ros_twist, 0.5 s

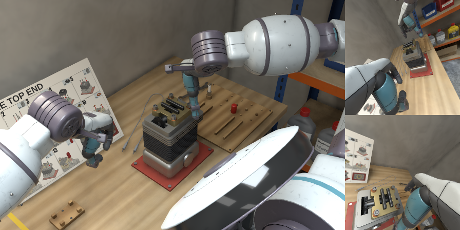R 594 -358 1072, -1 0 -100, 80 -60 -1, 84, tips 21 -14 152, 21 128 153, 9 54 93. L 617 -43 1047, 1 0 -100, -49 87 0, 12, tips 24 -35 134, 26 -81 136, 9 -54 93. Base. Camera -30 322 1786, 55 -53 -65, -70 -71 -1

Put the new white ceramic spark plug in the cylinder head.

right_twist: {linear: {x: 0.034, y: -0.067, z: 0.017}, angular: {x: 0.00, y: 0.00, z: 0.37}}
right_gripper: {position: 0.059}
right_thumb: {thumb_x: 0.000, thumb_y: 0.040, thumb_z: 0.003}
right_index: {index_x: 0.001, index_y: -0.034, index_z: 0.004}
right_middle: {middle_x: 0.000, middle_y: 0.000, middle_z: 0.000}
left_twist: {linear: {x: 0.000, y: 0.000, z: 0.000}, angular: {x: 0.00, y: 0.00, z: 0.00}}
left_gripper: {position: 0.012}
left_thumb: {thumb_x: 0.000, thumb_y: 0.000, thumb_z: 0.000}
left_index: {index_x: 0.000, index_y: 0.000, index_z: 0.000}
left_middle: {middle_x: 0.000, middle_y: 0.000, middle_z: 0.000}
cmd_vel: {linear: {x: 0.000, y: 0.000}, angular: {z: 0.000}}
